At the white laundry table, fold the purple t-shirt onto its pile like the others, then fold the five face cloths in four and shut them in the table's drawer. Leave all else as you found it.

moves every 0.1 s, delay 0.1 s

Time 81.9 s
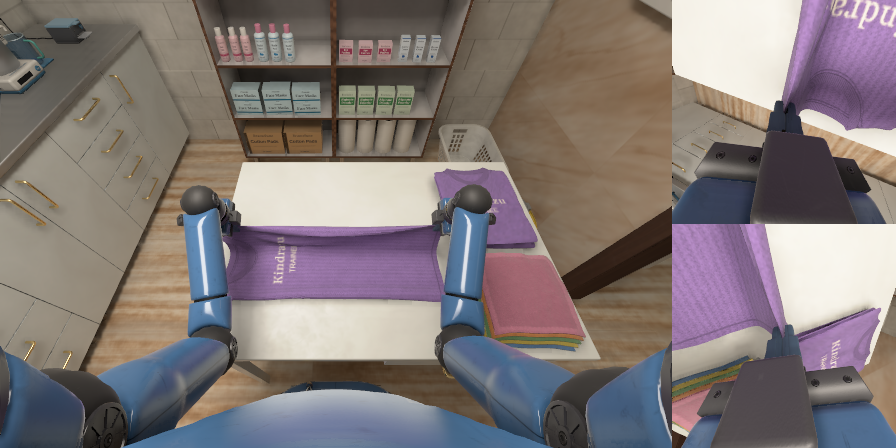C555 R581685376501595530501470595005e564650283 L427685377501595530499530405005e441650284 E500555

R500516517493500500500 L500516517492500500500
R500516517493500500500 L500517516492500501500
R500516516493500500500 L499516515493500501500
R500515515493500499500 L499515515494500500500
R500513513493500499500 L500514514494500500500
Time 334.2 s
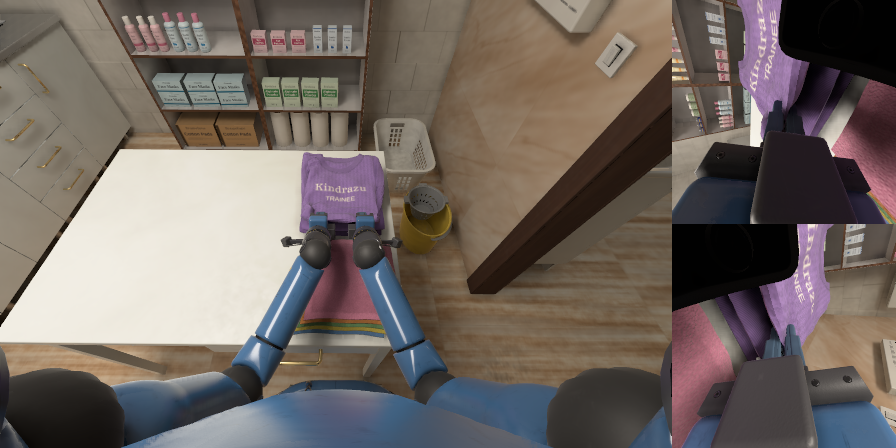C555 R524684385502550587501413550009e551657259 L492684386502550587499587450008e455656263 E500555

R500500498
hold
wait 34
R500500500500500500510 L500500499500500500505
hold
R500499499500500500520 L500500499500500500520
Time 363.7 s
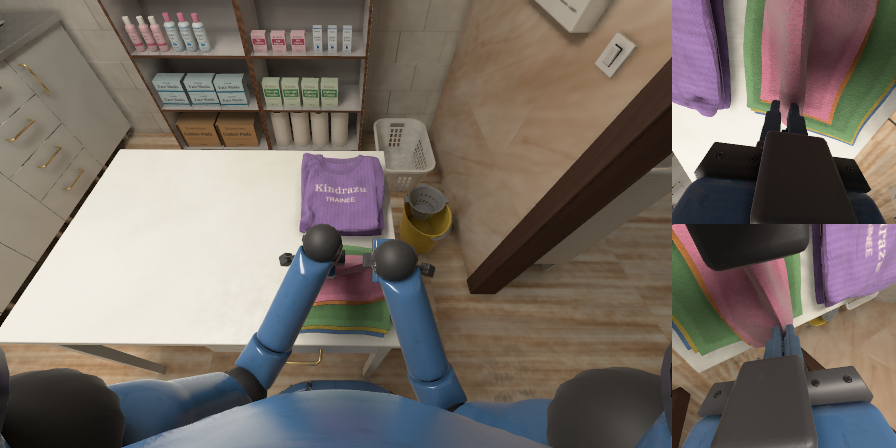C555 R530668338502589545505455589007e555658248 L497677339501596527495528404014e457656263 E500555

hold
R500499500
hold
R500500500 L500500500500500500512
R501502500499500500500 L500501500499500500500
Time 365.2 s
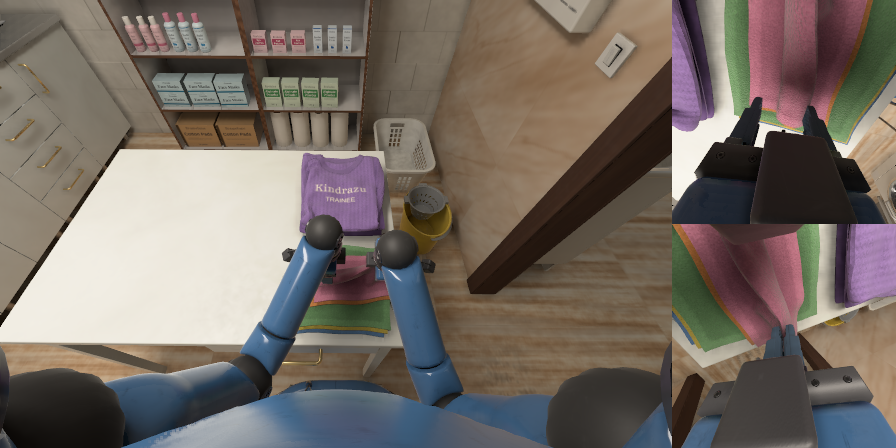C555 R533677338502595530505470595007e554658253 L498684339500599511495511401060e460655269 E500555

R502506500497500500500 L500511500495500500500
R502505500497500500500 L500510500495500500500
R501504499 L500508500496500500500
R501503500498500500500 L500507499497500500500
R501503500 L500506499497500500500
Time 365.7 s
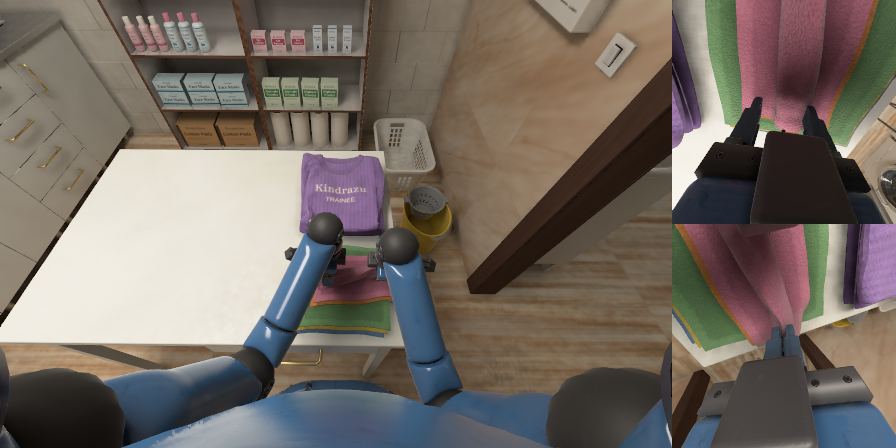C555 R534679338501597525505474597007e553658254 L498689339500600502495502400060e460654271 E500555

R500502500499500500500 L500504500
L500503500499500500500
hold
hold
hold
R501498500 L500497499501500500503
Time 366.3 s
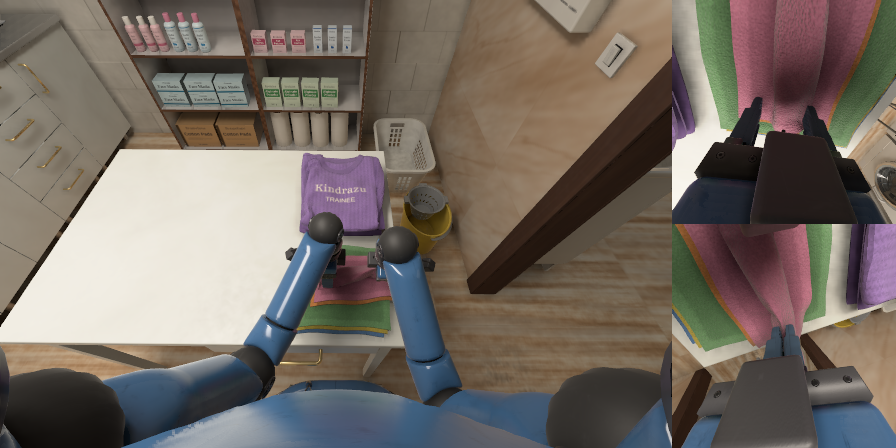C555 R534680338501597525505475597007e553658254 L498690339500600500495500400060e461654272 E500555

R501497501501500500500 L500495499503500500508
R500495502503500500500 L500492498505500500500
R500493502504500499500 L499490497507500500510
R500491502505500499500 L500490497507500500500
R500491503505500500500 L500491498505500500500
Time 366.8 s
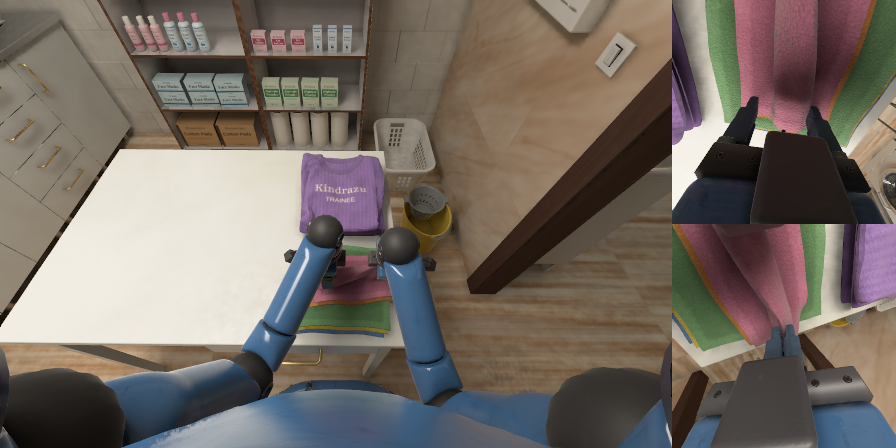C555 R534677339502596529505471595007e553658253 L497687338500600509495509401070e459655268 E500555

R499491503505500500500 L500493500504500500500
R499489504506500500500 L501495501503500499500
R498487504507500500500 L501496501503500500500
R498486504508500500500 L501495501503500500500
R498485504508500499500 L501496500502500500500
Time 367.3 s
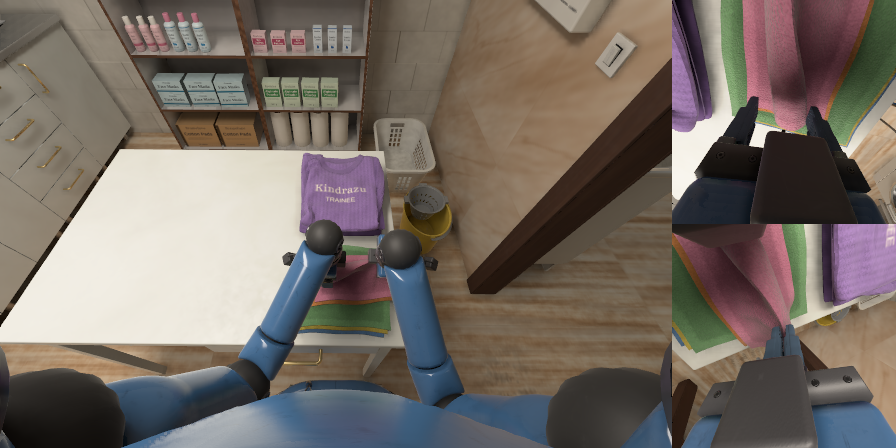C555 R533671340502592540505460592007e554658251 L498683338501599516495516401070e459655266 E500555

R498485505508500499500 L501496500502500500500
R498486505507500500500 L502497501
R498488504506500500500 L502497502501500500500
R498491502505500500500
R498494501
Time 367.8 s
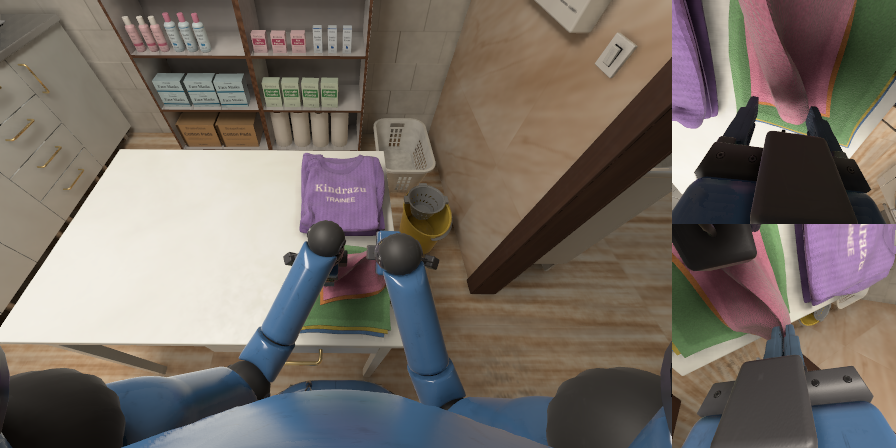C555 R532664343503586551505449586007e554658250 L499682339501598519495519402070e459655266 E500555

R499497501502500500500
R500499500 L500499500
hold
hold
hold
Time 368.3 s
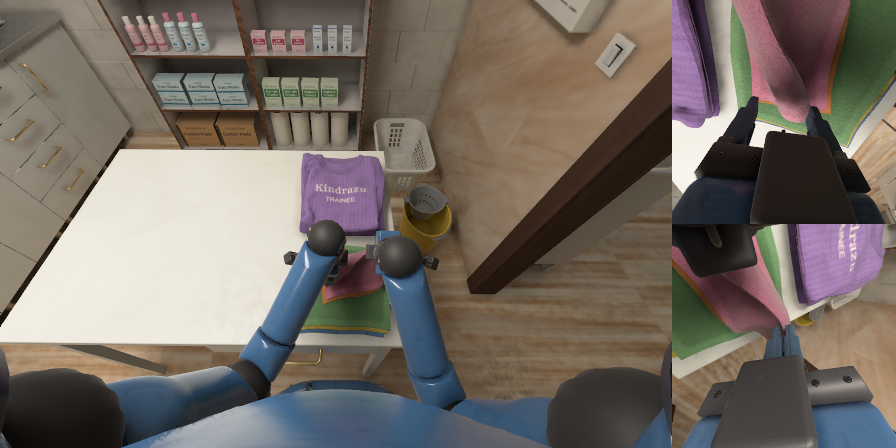C555 R532663343503584554505446584007e554658250 L499681339501598519495519402070e459655266 E500555

hold
L500499499502499499500
L501498497503498499497
L501497495505496498500
L501496495507494497500
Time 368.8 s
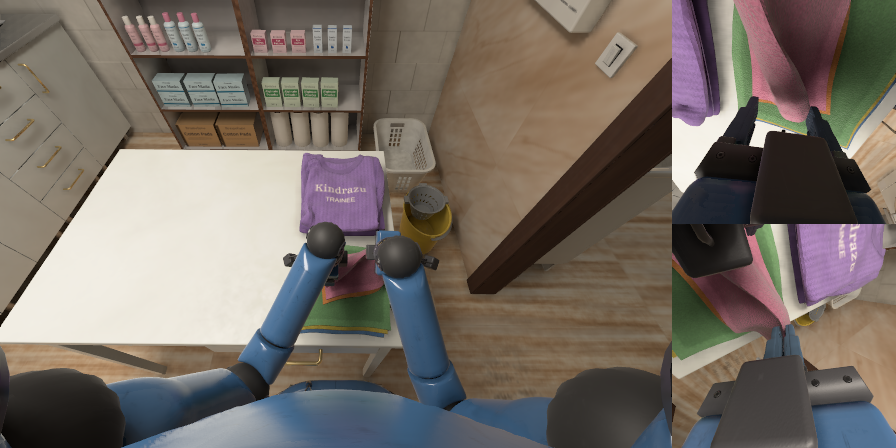C555 R532663343503584553505447584007e554658250 L499681338502598522497522402070e458656263 E500555

L501495493508493496500
L501494493510492495496
L501495492511492494500
L502495492510492492500
L502495493510491491500
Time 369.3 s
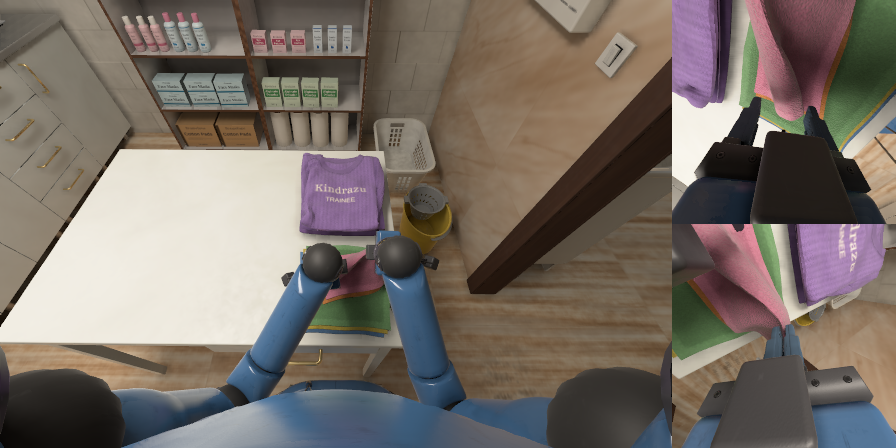C555 R532663343503584553505447584007e554658250 L499678334506592539514538409063e451658252 E500555

L502495494510491491495
L502497495509492490500
L502498497508493490500
L503500498508494490500
L504501499508494490495
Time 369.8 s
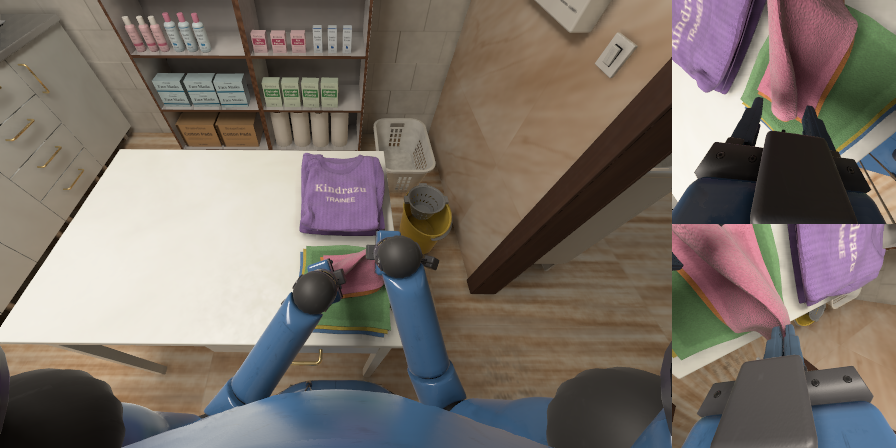C555 R532663343503584553505446584007e554658250 L501676332515582556536548420058e442658242 E500555

L504502500507494489500
L504503500507494488500
L505504499506494487500
L505504499506494487495
L505504500506494487500
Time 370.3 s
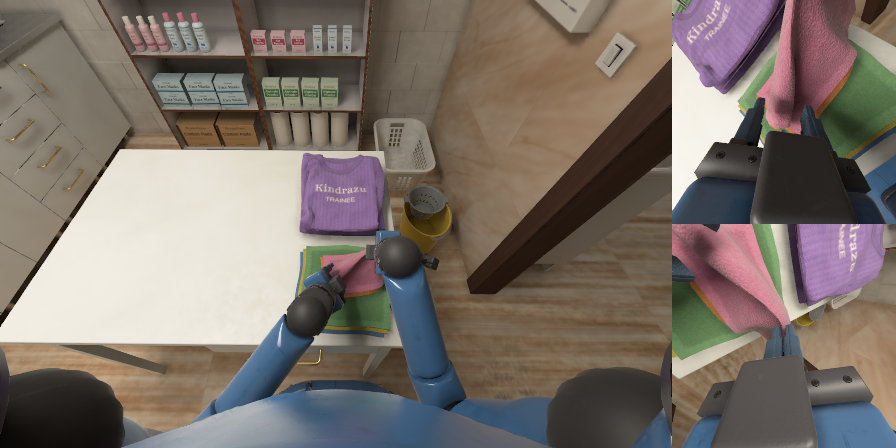C555 R532663343503584553505447584007e554658250 L503678332525569568556547431048e435656234 E500555

L505504499505495488500
L505504499504497489500
L504504500503498491500
L502502500502498493500
L502501500502498496500
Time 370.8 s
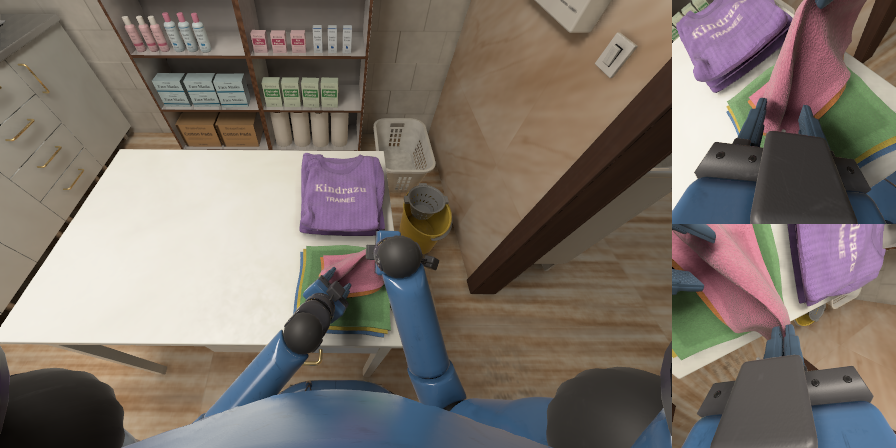C555 R532663343503584553505446584007e554658250 L506680332533558575569539439048e431655231 E500555

L501501500501499498500
hold
hold
hold
L499500502500500500503
L498500504500500500506
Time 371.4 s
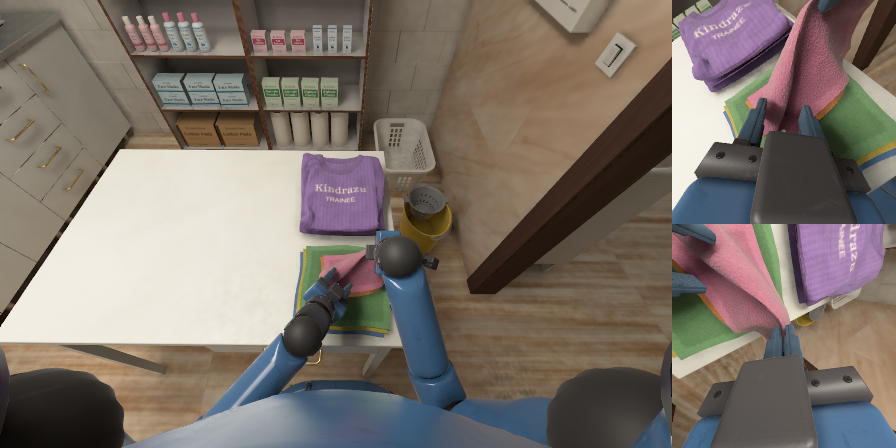C555 R532663343503584553505446584007e554658250 L506680332534556576571537441048e430654230 E500555

L497500507
L497500508
L499501508
L502503508
L503505508
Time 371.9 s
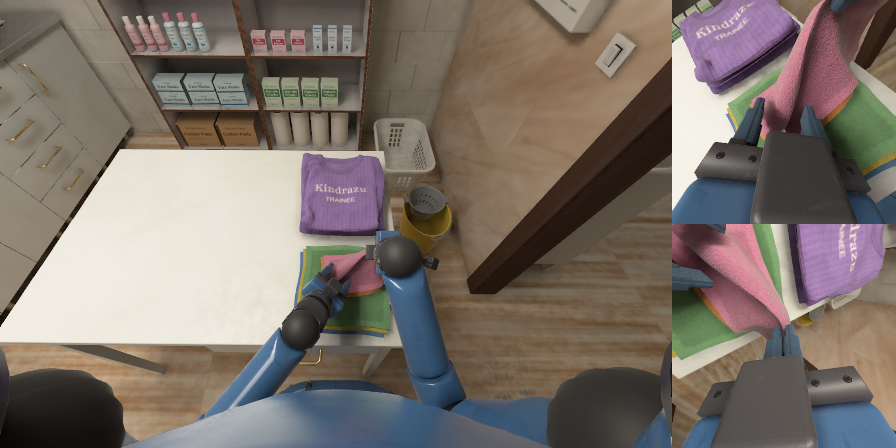C555 R532663343503584553505446584007e554658250 L505681336534556576571537441054e433655231 E500555

L503506508
L503506507
L504505506
L503504505
L502503503
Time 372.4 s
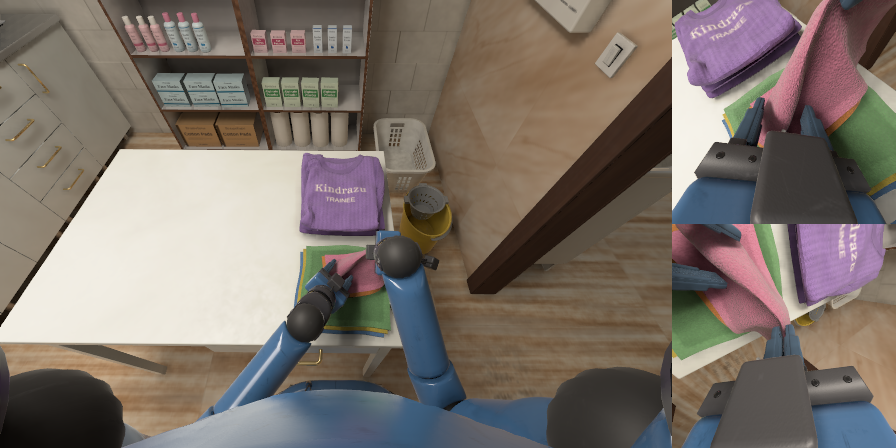C555 R532663343503584553505446584007e554658250 L507684340534556576571537441054e436656234 E500555

hold
L501500500
L500500500
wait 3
L500500500500500500489
hold
hold
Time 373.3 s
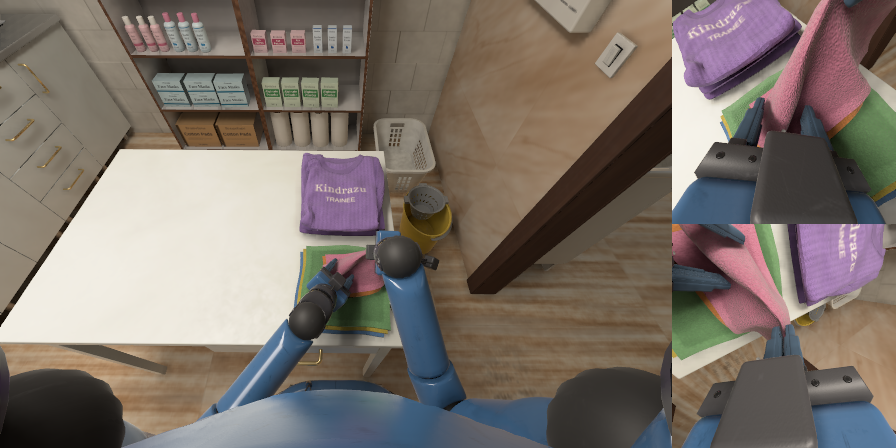C555 R532663343503584553505446584007e554658250 L507685340534556576571537441050e436656234 E500555

hold
L500500500500500500490
hold
L500500500500500500490
hold
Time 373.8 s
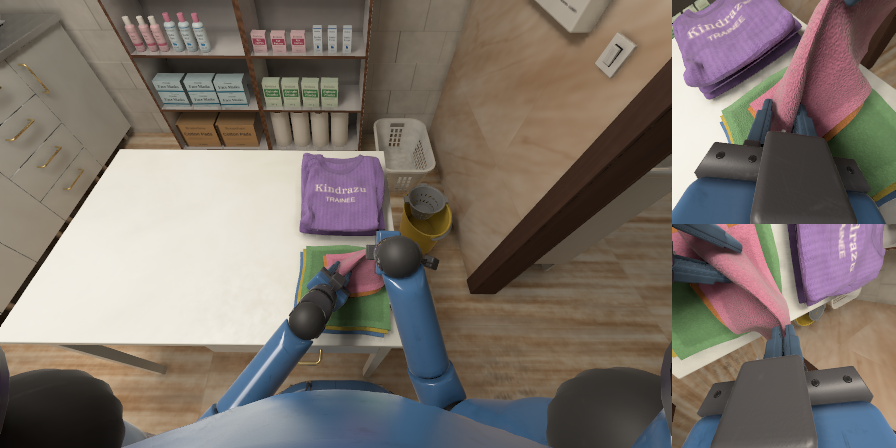C555 R532663343503584553505446584007e554658250 L507685340534556576571537441026e436656234 E500555

L500499500500500500497
hold
hold
L500500499500500500490
hold
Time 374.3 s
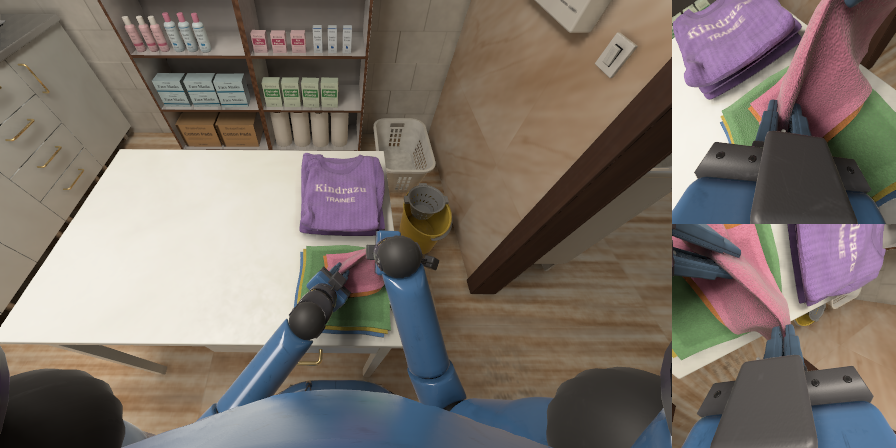C555 R532663343503584553505446584007e554658250 L507685340534556576571537441014e436656234 E500555

hold
L500500500500500500494
L500500500500500500494
L500500500500500500495
L500500500500500500495
L500500500500500500495
hold
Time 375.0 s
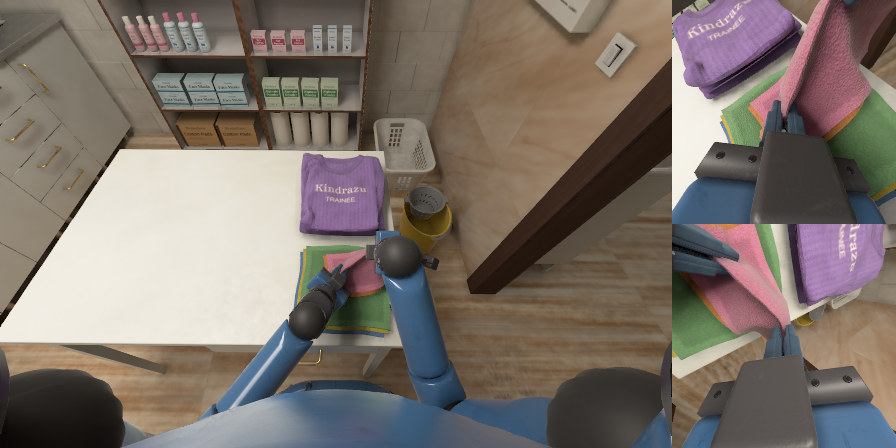C555 R532663343503584553505446584007e554658250 L507685340533556576571537441010e436656234 E500555

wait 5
L499498500500501502500
L497496500500501504500
R500499500 L495493501500502507500
R500499500500499500500 L494491501499503510500
R500499500 L492490501499503513500
R500499500501500500500 L491488501499504514500
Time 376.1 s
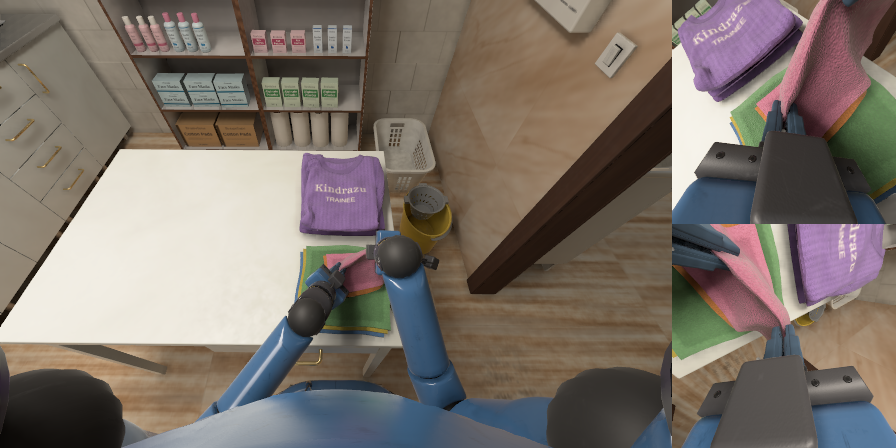C555 R532663343503585553504447584007e554658250 L505682341529561574564546438010e438657236 E500555

R500498500501500500500 L491487502498505515500
R500498500501499500500 L491487502498505515500
L492487502498505514500
L493488502497506514500
R500499500501500500500 L494488502497506514500
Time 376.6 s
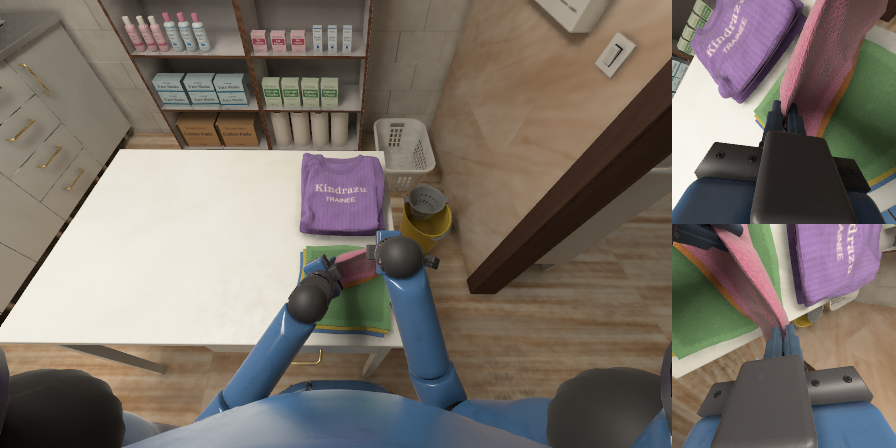C555 R532662343502584554503446584007e554658249 L500675342518569570544558431010e442657241 E500555

L496488502497506513500
R501499500 L496487502496507514500
R501498500501499500500 L496486502495508514500
L496486503495508514500
L497486503495507513500
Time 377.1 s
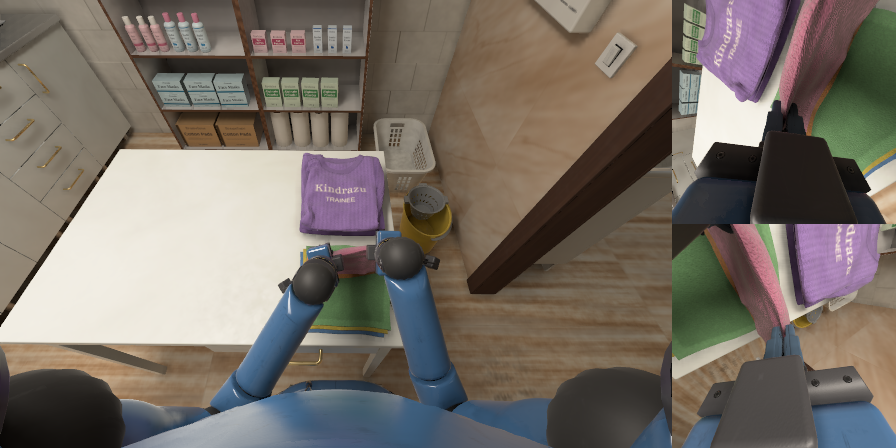C555 R532662343501583555503445583007e555658249 L498668343509577563519561423010e450658251 E500555

R501499500501500499500 L497487502495507511500
L497489502496507509500
L498492501497505507500
L498495501498503505500
hold
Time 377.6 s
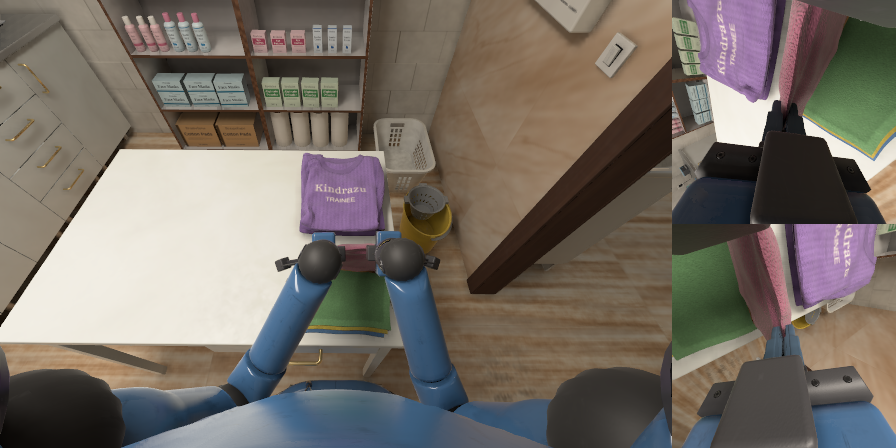C555 R531662343501583556502444583007e555658248 L497662344502582557499557418010e455657258 E500555

hold
hold
hold
R502500501 L499500501
R501500502 L500500502
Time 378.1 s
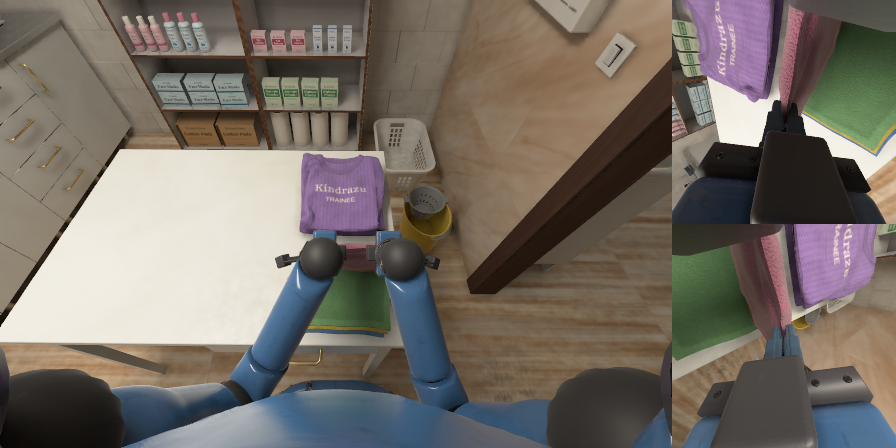C555 R531662343500583556502444583007e555658249 L497662344501583556498556417010e456657258 E500555

R500500503 L501500503
R499500503 L502500503
hold
hold
hold
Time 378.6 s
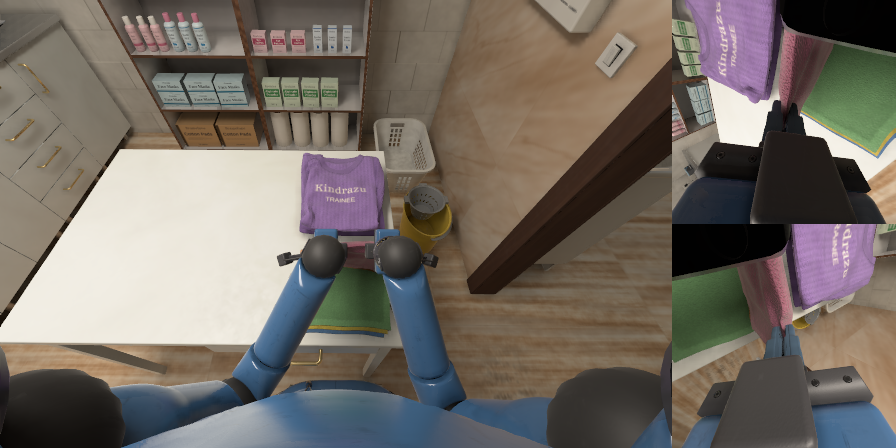C555 R531662344501583556502444583007e554658250 L498662345501583556498556417010e456657259 E500555

hold
B499503500
B496508500
B492515500
B488522500
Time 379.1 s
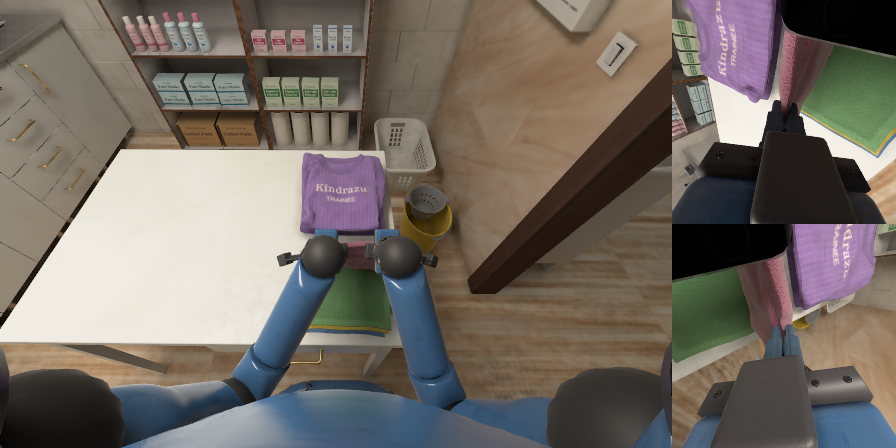C555 R530662344501583556502444583007e552658248 L497662345501583556498556417010e454657258 E500555

B485528499
B483533499
B481537499
B479541499
B478543499
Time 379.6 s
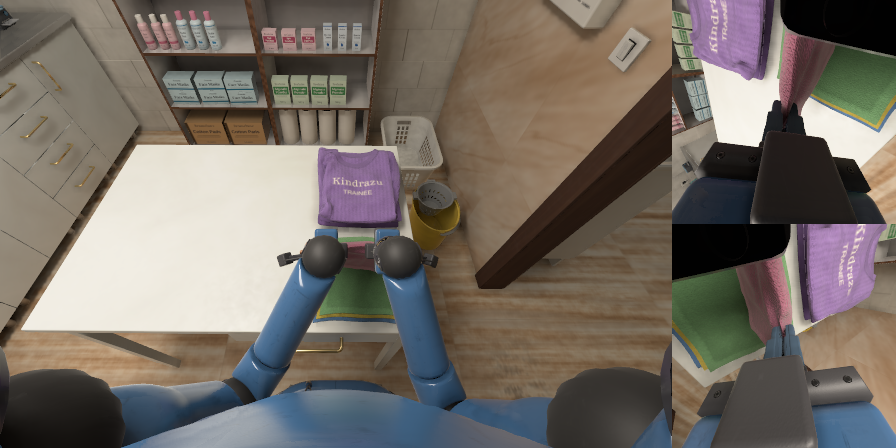C555 R531662344501583556502444583007e552658248 L498662345501583556498556417010e454657258 E500555

B477545500
B476546500
B476546499
B477545499
B478542499
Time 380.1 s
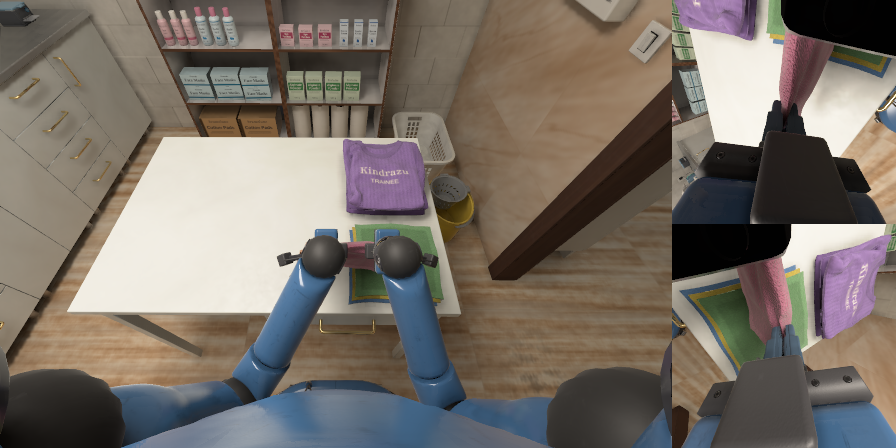C555 R531662344502583556502444583007e552658249 L498662345501583556498556417010e454657258 E500555

B480539499
B482534499
B484530500
B487525500
B490519500
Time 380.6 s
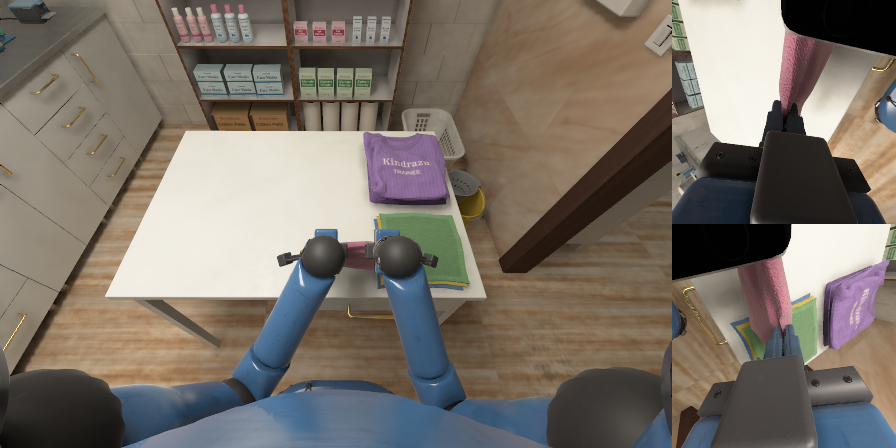C555 R531662344502583556502444583007e553658249 L498662345501583556499556417010e455657259 E500555

B494512499
hold
hold
hold
hold
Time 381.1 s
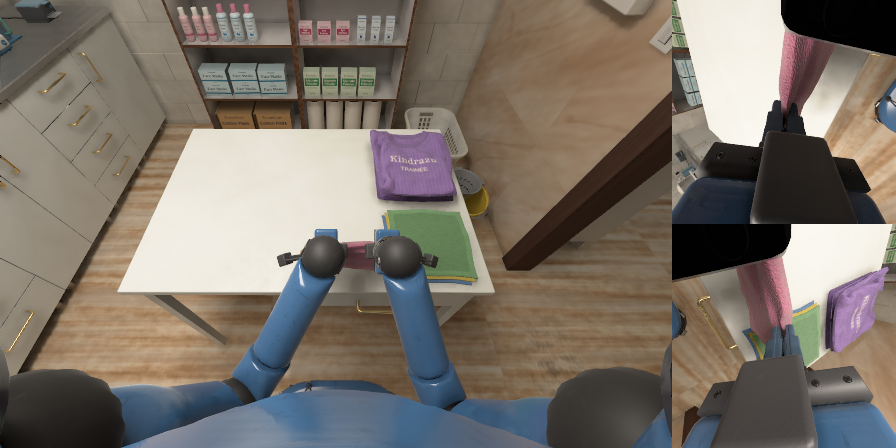C555 R531662344502583556502444583007e554658250 L498662345501583556498556417010e456657259 E500555

hold
hold
hold
hold
hold
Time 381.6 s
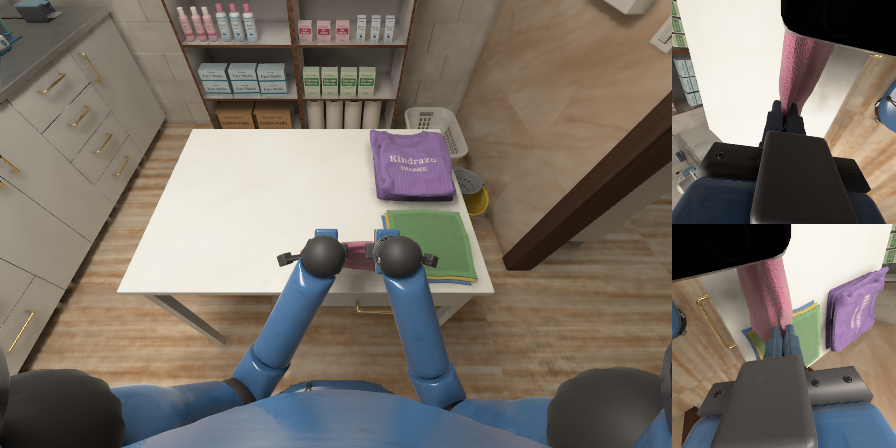C555 R531662344502583556502444583007e555658250 L498662345501583556499556417010e457657259 E500555

hold
hold
hold
hold
hold
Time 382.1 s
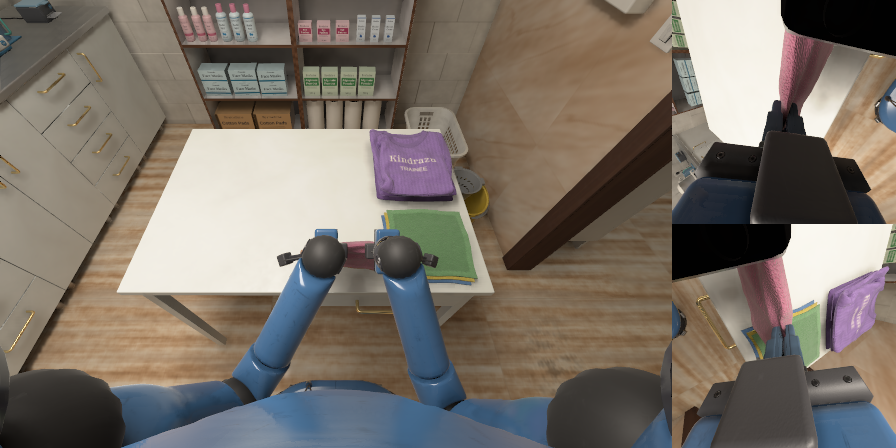C555 R531662344501583556502444583007e554658250 L498662345501583556498556417010e456657259 E500555

hold
hold
hold
hold
hold
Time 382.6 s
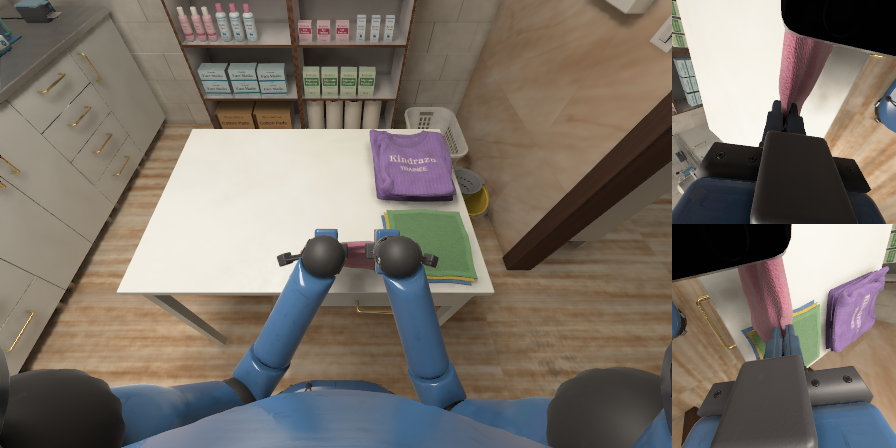C555 R531662344501583556502444583007e554658250 L498662345501583556498556417010e456657259 E500555

hold
hold
hold
hold
hold
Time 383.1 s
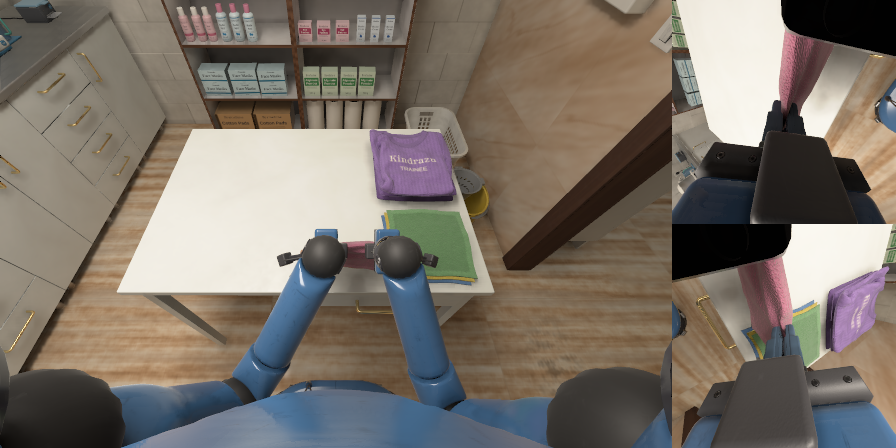C555 R531662344501583556502444583007e554658250 L498662345501583556498556417010e456657259 E500555

hold
hold
hold
R497500505 L497500505
R493500512 L493501511
R488501520501499500500 L488501520
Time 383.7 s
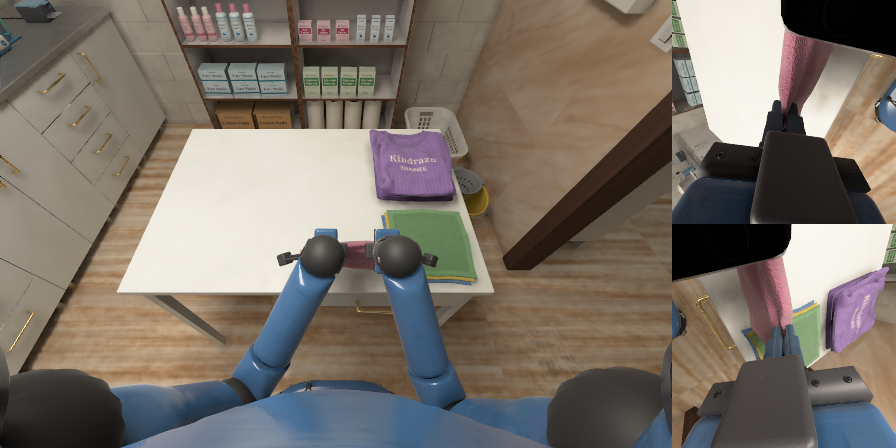C555 R530662346501583556502444583007e553658253 L497662347501583556498556417010e456657260 E500555

R484502527 L484502526
R482503532 L482503530501500500500
R481503533 L481503531
R483503530501499499500 L483503529
R486503526 L486503526501500501500
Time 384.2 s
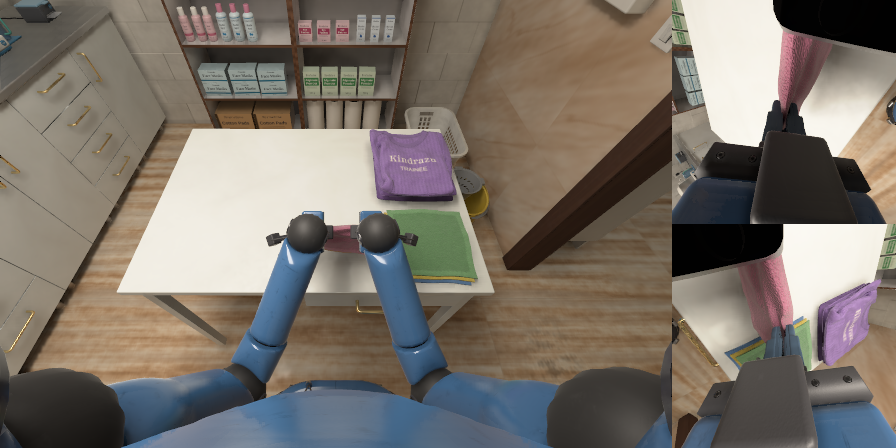C555 R521664362501582557501443582007e547655266 L488664362501582557499557418010e457655268 E500555

R489504522502500500500 L489504522
R492504519 L491504520502500500500
R493506518502500500500 L492505518
R493507518502500500500 L492507517502500500500
R493508516502500500500 L493508516
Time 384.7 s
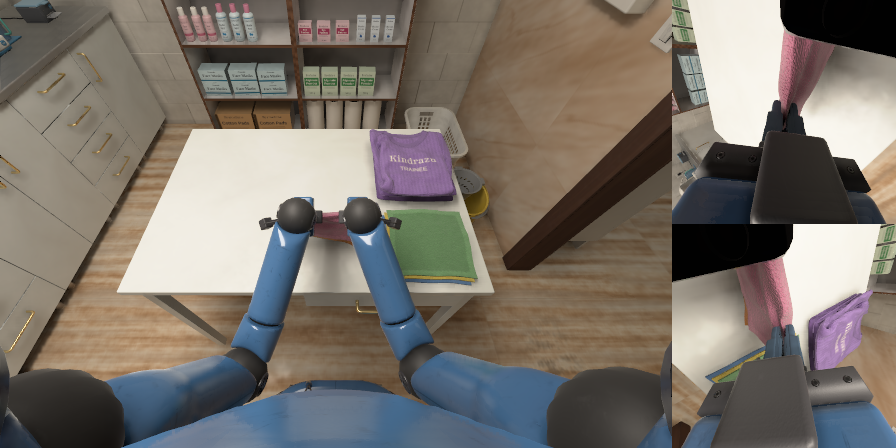C555 R516667374501581559501441581007e544653274 L483667374501581558499558419010e457654273 E500555

R495508513502500500500 L495508513502501501500
R496508510502500500500 L496508510503501501500
R498508506503500500500 L497508505503500500500
R499509500503500500500 L499508500503500500500
R500509495503500500500 L500509496503500500500
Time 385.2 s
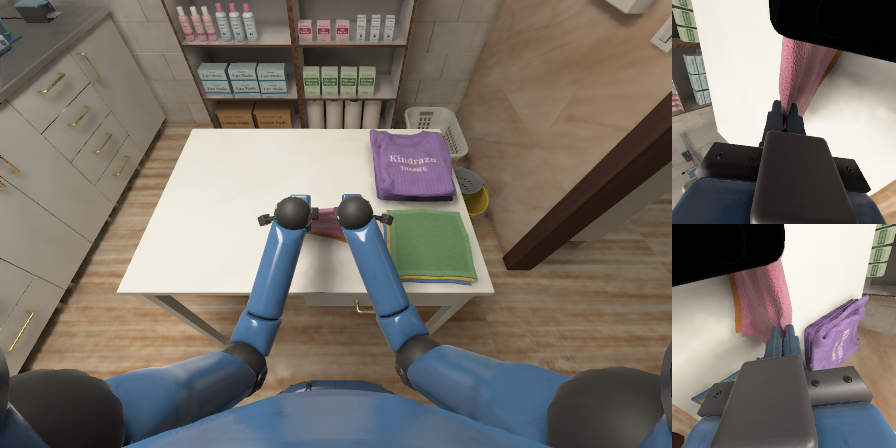C555 R514672379501579562501438579007e543653274 L481672380501579562499562421010e456654272 E500555

R500508492503500500500 L500509492503500500500
R500509490503500500500 L500509490504501500500
R500510488504500500500 L500509488504501501500
R501510487504500500500 L500509487504500501500
R501509486503500500500 L500509486504500500500
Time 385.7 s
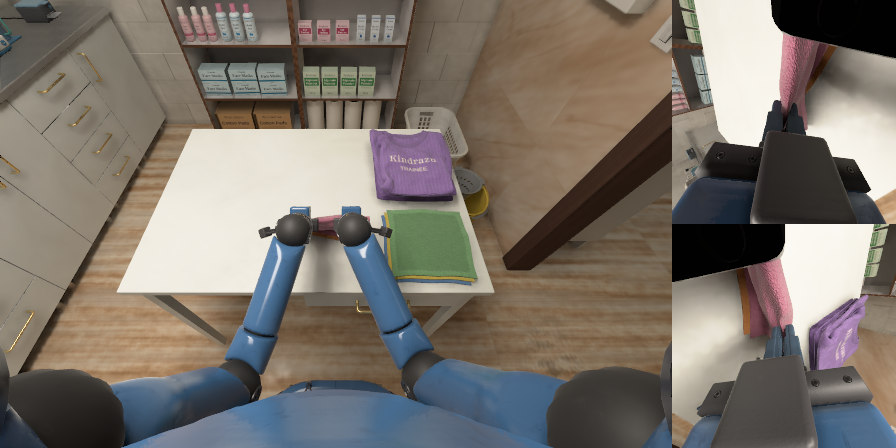C555 R514677374501575566501434575007e546656265 L481677375501575566499566425010e453656263 E500555

R500509485503500500500 L500509485503500500500
R500510484503500500500 L500510484503500500500
R500510483503500500500 L500510483504500500500
R500510482503500500500 L500509482504500500500
R500509481503500500500 L500509481503500500500
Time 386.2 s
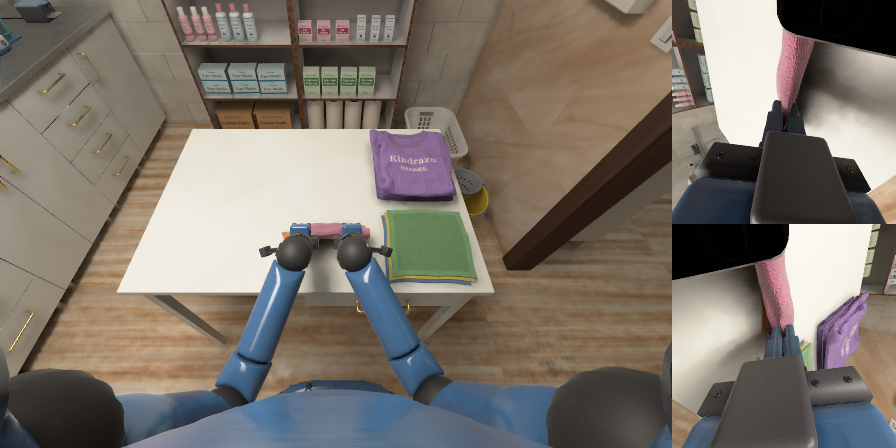C555 R513682366501571571501429571007e551657255 L481682366501571571499571429010e449658251 E500555

R501508482503500500500 L500509482503500500500
R500509483503500500500 L500509483503500500500
R500510484 L500509483503500501500
R500510483502500500500 L500509483
R501510483502500500500 L500510483502500500500
